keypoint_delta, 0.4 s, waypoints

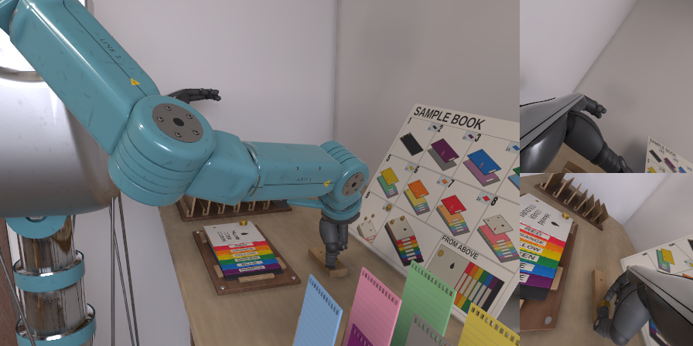R 126 370 782, 0 100 0, 29 0 96, 4, tips 17 32 106, 18 59 108, 7 44 66. L -154 143 1241, 75 6 -66, -63 34 -70, 96, tips 15 12 123, 21 -106 124, 4 -106 125. Base. Camera 384, 0 25 97, 100 1 0

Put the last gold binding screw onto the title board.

R491477506506500503496500496t501502499i501495498m500500500 L500500500 B499500500
